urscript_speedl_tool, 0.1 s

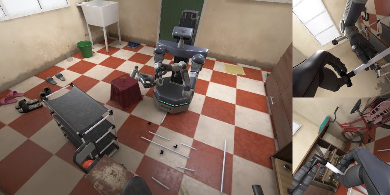R 80 739 1010, 98 -4 -17, -16 13 -98, 7, tips 15 35 124, 23 58 125, 6 57 125, -10 43 56, -22 42 51. L 101 664 1020, -63 16 -76, 78 9 -63, 7, tips 16 -34 124, 25 -55 126, 6 -56 125, -10 -43 56, -22 -42 51. Base. Camera 1392, 1 67 74, 100 -1 0

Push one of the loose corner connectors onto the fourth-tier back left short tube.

speedl(in_tool([0.000, 0.000, 0.000, 0.00, 0.00, 0.00]), a=5) # right
rq_move(255) # right
set_thumb([0.000, 0.000, 0.000]) # right
set_index([0.000, 0.000, 0.000]) # right
set_middle([0.000, 0.000, 0.000]) # right
set_ring([0.000, 0.000, 0.000]) # right
set_little([0.000, 0.000, 0.000]) # right
speedl(in_tool([0.006, 0.000, -0.001, 0.00, 0.00, 0.00]), a=5) # left
rq_move(255) # left
set_thumb([0.006, -0.027, -0.011]) # left
set_index([-0.005, 0.014, -0.010]) # left
set_middle([0.000, 0.000, 0.000]) # left
set_ring([0.000, 0.000, 0.000]) # left
set_little([0.000, 0.000, 0.000]) # left
set_base([0.000, 0.000, 0.00])
